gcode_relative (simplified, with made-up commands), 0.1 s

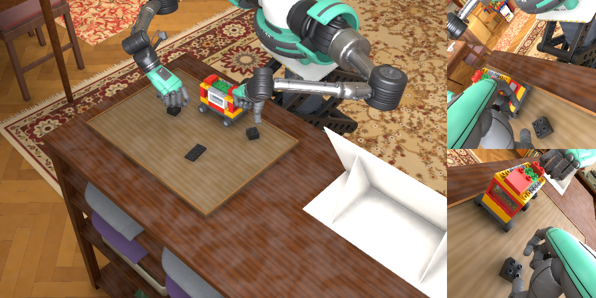R 549 41 863, 1 0 -100, -40 92 0, 23, tips 16 21 106, 17 73 108, 6 44 74, -10 40 66, -22 40 59. L 413 261 911, 1 -1 -100, 32 95 0, 23, tips 16 -20 107, 17 -74 108, 6 -44 75, -10 -41 66, -21 -39 60. Base. Camera 1163 1217 1969, -40 -59 -70, -82 57 -1

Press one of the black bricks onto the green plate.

T2 G91 G1 X0.7 Y0.6 Z-5.6 A0.0 B0.0 C0.0 S23.9
